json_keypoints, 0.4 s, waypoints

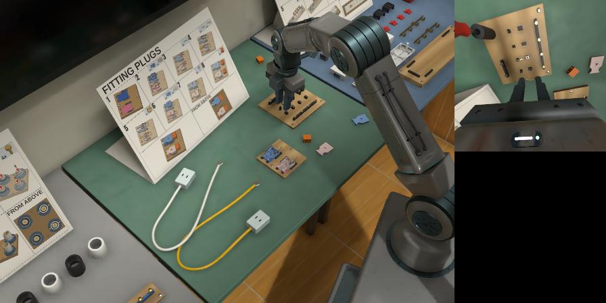R 528 -284 822, 0 1 -100, -90 45 0, 23. Base. Camera 147 788 1932, 30 -57 -76, -90 -44 -2
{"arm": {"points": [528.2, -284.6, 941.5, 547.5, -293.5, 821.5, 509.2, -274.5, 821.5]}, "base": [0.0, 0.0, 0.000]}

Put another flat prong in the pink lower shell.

{"arm": {"points": [482.6, -202.9, 947.0, 485.8, -212.4, 827.0, 479.6, -193.4, 827.0]}}
